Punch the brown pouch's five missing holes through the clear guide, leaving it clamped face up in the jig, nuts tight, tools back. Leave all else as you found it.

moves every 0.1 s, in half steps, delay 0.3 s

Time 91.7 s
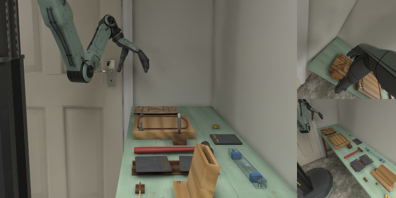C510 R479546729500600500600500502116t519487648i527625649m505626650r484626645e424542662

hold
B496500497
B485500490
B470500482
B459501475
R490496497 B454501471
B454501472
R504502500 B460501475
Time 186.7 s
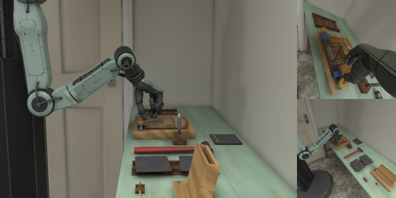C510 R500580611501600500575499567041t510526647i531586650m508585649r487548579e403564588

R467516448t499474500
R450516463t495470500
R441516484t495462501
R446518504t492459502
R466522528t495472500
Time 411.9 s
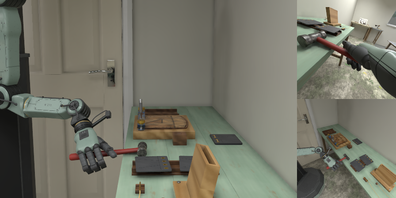C510 R462617551538591485501484401000t579615596i529573618m506569621r484572618e357564623

hold
hold
R494488502r500501500
R488474503
R482458503
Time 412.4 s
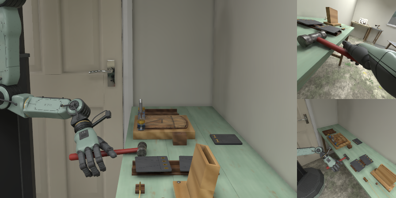C510 R462617551538591486501484401000t579615596i530596626m506601633r482593626e357564623

R476444504
R472434506500498502500
R470430504
R476444504
R484460503
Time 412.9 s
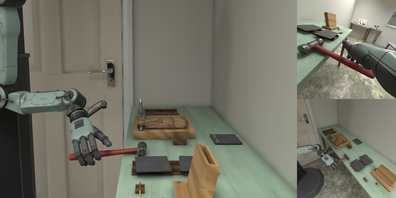C510 R457606552538591485501484401000t579615596i530597626m506602633r482594626e353563625

R490476501
R494486500
R498494500
R500498500
hold
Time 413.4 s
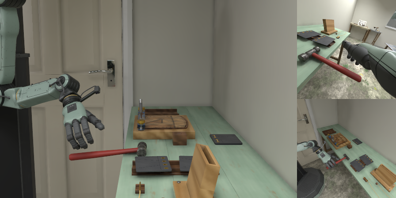C510 R451594552538592486502484401000t579615596i530597626m506602633r482594626e349562627

hold
Rt503497502i500501503m500500501
Rt513474517i500507513m500503504r500495499
Rt507437539i500517521m501508509r501476490
Rt474406549i501526517m501516513r503461471
Rt432400534i501520508m501516511r504463460
Rt441435515i500508502m501510506r503480467
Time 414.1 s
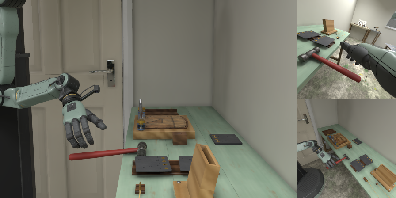C510 R451593552538592486502484401000t588600606i530602636m506604636r482591626e349562627

Rt461467499i500501501m501508503
Rt486488497r500498493
Rt492495498m500503501
R502498502t496502500i500499500m500497500
R513494509500494504500t498507501i500497500m500493500
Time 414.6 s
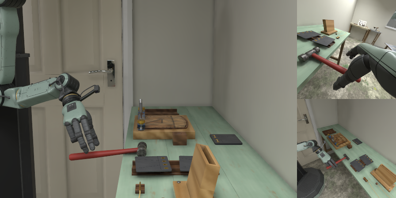C510 R451593552538592486502484401113t527492649i531626649m508623649r486549582e349562627

R529490520501488508500t500509501i500494500m500491500
R548482535503478510500t500510500i501494499m500490500
R563474550503468514500t500510500i501494499m500489500
R572468569503460516500t500511500i500493499m500489500
R577462581503454518500t500511500i500492500m500489500
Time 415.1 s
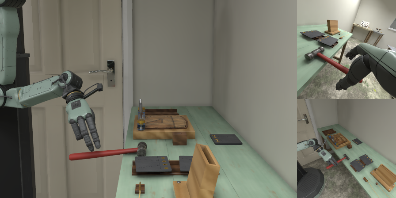C510 R456592556535593489509484402102t520496649i530616651m508618650r486548580e351563626

R574456589501452518500t500511500i500490500m500489500
R568454595501450516500t500510500i500490500m500489500
R560454600501446516500t500509500i500489500m500489500
R551452602499446516500t500509500i500489500m500489500
R543448603497444514500t500509500i500489500m500489500
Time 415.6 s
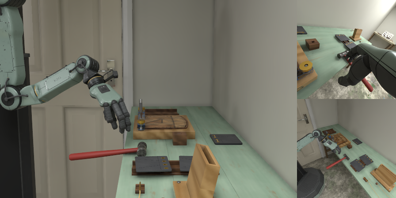C510 R475582578521598501550490414070t519513649i531603650m508600650r486548580e365564620

R537446607495442512500t500509500i500489500m500490500
R527448602495446510500t500509500i500494500m500495500
R520452594495450510500t500503500i500494500m500496500
R513460575497458508500t500503500i500496500
R506470555498468504500t500504499i500496499m500497499r500500499
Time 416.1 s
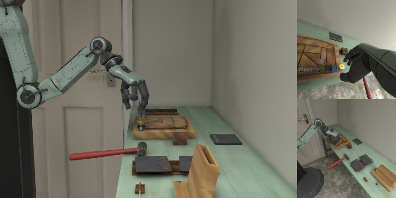C510 R487568607506600503587496451039t519527649i531586650m508583650r486548580e383562619

R502482534500480502500t500501500i500498500m500499500r501500500
R501490518500490502500t500501500
R501494508500496500500m500501500
hold
Rr499500500
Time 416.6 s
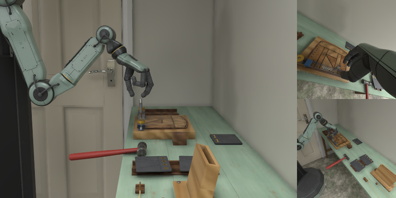C510 R489560623500600500598500480030t520532649i531581650m508580650r487548579e394560621

hold
R500502500
R504510504
R507520512t500501500i500499500
R507530514m500499501
R507538512t500502500i500497500
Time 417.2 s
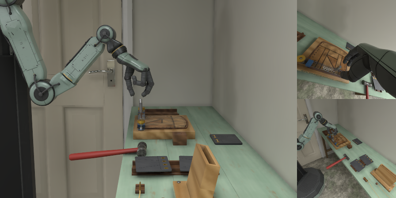C510 R489560623500600500598500481030t519532649i531580650m508581649r486548580e394559621

R506552506t500504500i500496500m500496500
R502564502t500503499i500498499m500499499
R500552500t500506499i500496499m500497499r500500498
R500532500t500501500i500499500m500498500r501500500
R500520500t500501500i500498500m500499500
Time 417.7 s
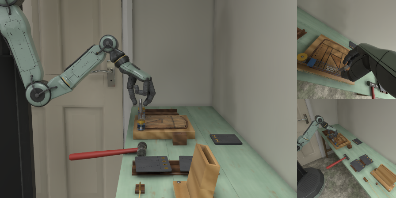C510 R491571626500600500598500481024t520535649i531577650m508578650r486548580e390561622

R500516498t500505499i499497499m500497499r500501498
R500514498t500499500i500501500m500501500r500500501
R502514500m500500501
hold
R500502500
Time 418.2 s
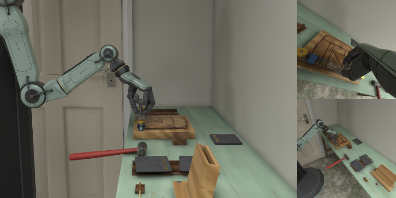C510 R491579626500600500598500481018t520538648i531574649m508576649r487548579e385562622

Ri500499501m500498500
Rt500503500i500496500m500495499
Ri500495500m500494500
Rt500503501i500494500m500495500
Rt500503500i500495500m500495500
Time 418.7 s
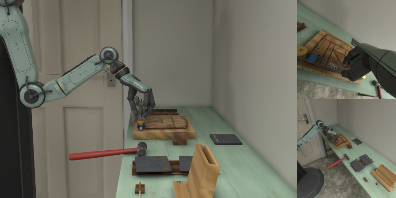C510 R491581626500600500598500481020t520537648i531575650m508575650r487548580e384562621

Rt500504500i500494500m500495500
Rt500505500i500494500m500495500
Ri500494500m500495500
Rt500501499i499498499m500499499r500500499
Rt500505498i499497498m500498498r500500498
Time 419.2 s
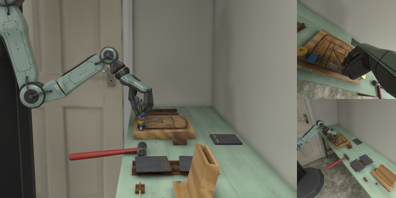C510 R491581626500600500598500481006t520542649i531567651m508567650r487548580e384562621

Rt501510496i499496497m500497497r500500496
Ri499495498m500496498
Ri499495498m500495498r500500496
Rr500500497
Rt500505499i499496499m499497499r500500497
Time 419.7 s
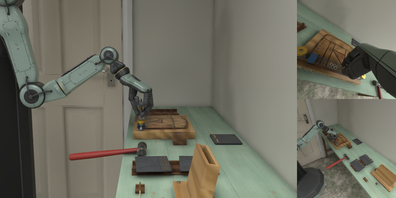C510 R491581626500600500598500481003t520544648i531565650m508566649r487548577e384562621

Rr500500497
Rr500501497
Rm500497499r500501497
R498490500
R498478500r499501498
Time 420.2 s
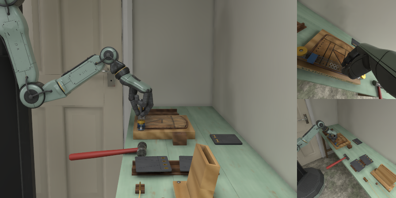C510 R491581626500600500598500481002t520544648i531565650m508565650r487548572e384562621

R500468498
R502466494
R501480486t500507498i499495498m500496498r500502499
R501498480t500508498
R501504486t500509497m500495498r500501499
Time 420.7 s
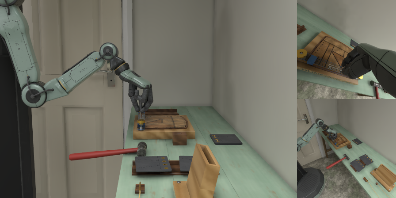C510 R491576626500600500598500481002t520544648i531565650m508565650r486550569e386562622

hold
hold
R500482498
R507466492
R526466472
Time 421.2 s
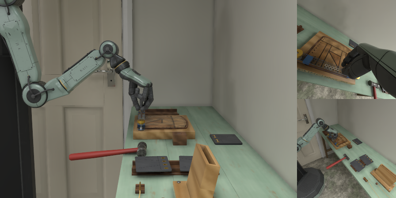C510 R492575623500600500598500481002t520544648i531564650m508565650r486552568e387561621

R546474447
R565486426
R578496411
R584500405500500500500
R584500405
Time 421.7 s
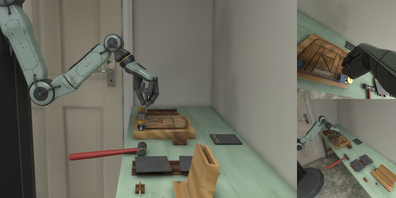C510 R499568614500600500598500481002t520544648i531564650m508565650r486552568e395559619

R580500409
R574504417
R552526439
R528550466
R511558489
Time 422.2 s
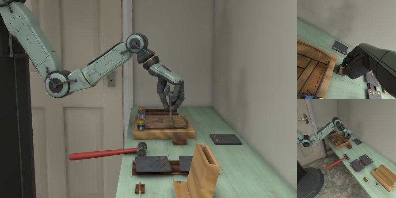C510 R522568589499600501598501481001t520544648i531564650m508565650r486552568e415550609

R502550500
R498540502
R498530502
R500520500
R500516500
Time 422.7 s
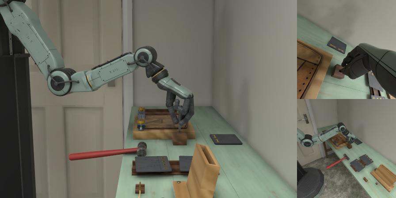C510 R528580582499600500598501481001t520544648i531564650m508565650r486552568e418547605

hold
hold
hold
R500502502
R498508502
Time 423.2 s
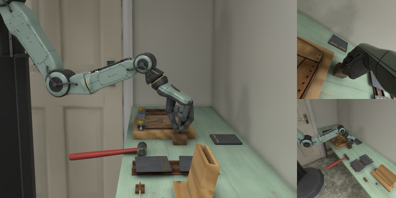C510 R528585582500600500598500481001t520544648i531564650m508565650r486552568e417548605

R498510502
R500506500
hold
hold
Rt500507498
Rt500503499i499498499m500498499
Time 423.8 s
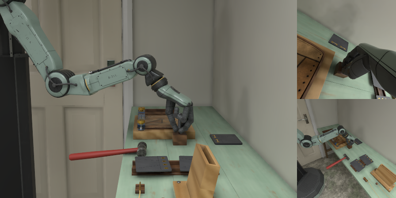C510 R528587582500600500598500481001t520544648i531564650m508565650r486552568e416548606

Rt500499500i500501500m500501500
hold
Ri500501500m500501500
Rt500499500i500501500m500501500
Rt500498500i500502500m500503500
Rt500493500i500508500m500508500r500499502
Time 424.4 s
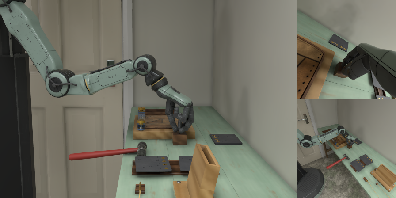C510 R528587582500600500598500481004t520543648i532566650m508566650r486552568e416548606

Rt500490500i501513499m500514499r500499506
Rt500490500i499513500m500513500r500499506
Ri499507500m500507500r500499507
Rt500498501r500499506
Rr500498505
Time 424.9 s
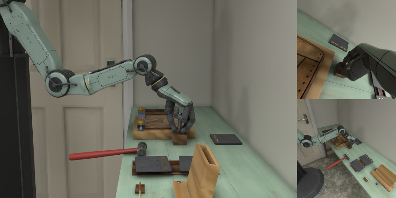C510 R528587582500600500598500481014t520538648i532571650m508571650r486551569e416548606

R498486500
R498468500
R500446500
R500430500
R500426500
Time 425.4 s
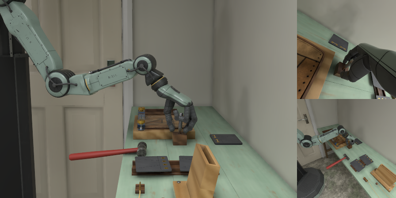C510 R527586582500600500598500481031t520531649i531580650m508581649r486548579e416548606

R500432500i500501500
R481456489500512500500t500496499i500505500m500504500
R457484477500528500500t500494499i500506500m500506500
R430504465500544502500
R409512454500558502500
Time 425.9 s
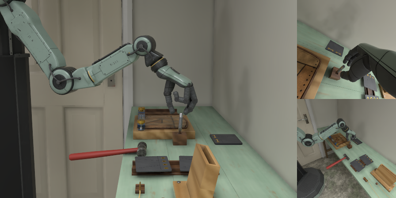C510 R527568582500600500598500481031t520531649i531581650m508581649r486548579e421545604

R397520447500566500500
R393526445500568502500
R393530445500568502500
R395534445500570502500
R395534445500568504500
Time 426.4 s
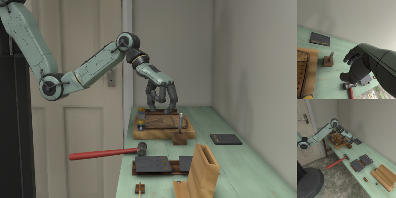C510 R507568572501600500580499440043t520525648i531587650m508587650r486548579e408553607

R395534447500568504500
R407534454498560504500
R424532461498548502500
R454530475500530502500
R481530491500512504500
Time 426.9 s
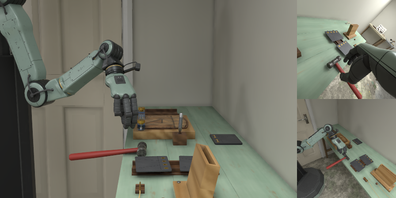C510 R478576557501600501526501404043t520525648i531587650m508587650r486548579e394559610

R496520498
hold
R500500500500500500500
hold
R500500500
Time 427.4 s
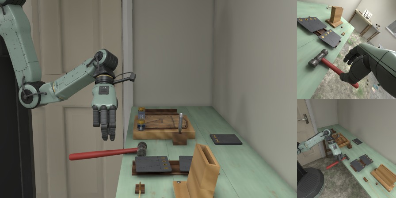C510 R467583551500600501502501400043t520525648i531587650m508587650r486548579e389560610

R500510500500502500500
R502522500
R502536500500504500500
R502546500500504500500
R502544500t500501500
R500536500500502500500t500507500i500497500m500497500r500501499
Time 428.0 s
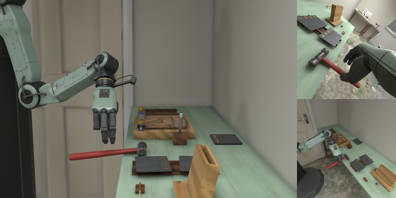C510 R467587551500600500501500400043t520525648i531587650m508587650r486548579e388561610

R500526500t500502500i500499500m500498500r500500501
R500516500t500504500i500498500m500498500r501500500
R500512500t500498500i500500501r500500501
R500512500
R500508500
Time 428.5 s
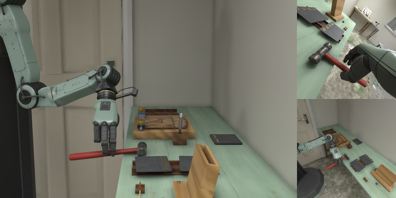C510 R468597551499600501499501400037t520529648i531585650m508585649r486548579e386561611

Ri500500499
hold
Rt500502500i500495499m500498500
Rt500504500i500496500m500496500
Rm500496500
Rt500503500i500496500m500496500
